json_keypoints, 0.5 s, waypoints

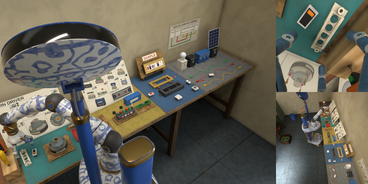R 492 404 72, 0 2 -100, -3 100 2, 103, tips 0 -60 147, 51 30 147, -52 30 147. Base. Camera -565 278 1138, 64 -45 -62, -58 -82 0
{"arm": {"points": [491.4, 401.2, 192.1, 493.6, 342.4, 70.7, 489.4, 465.5, 73.5], "thumb": [0.0, -59.9, 146.5], "index": [51.5, 29.9, 146.9], "middle": [-51.6, 29.6, 146.7]}, "base": [0.0, 0.0, 0.000]}

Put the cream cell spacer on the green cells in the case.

{"arm": {"points": [492.3, 403.3, 135.6, 494.7, 344.5, 14.2, 490.5, 467.9, 17.1], "thumb": [0.0, -60.0, 146.5], "index": [51.6, 29.9, 146.7], "middle": [-52.4, 29.9, 146.5]}, "base": [0.1, 0.1, 0.000]}
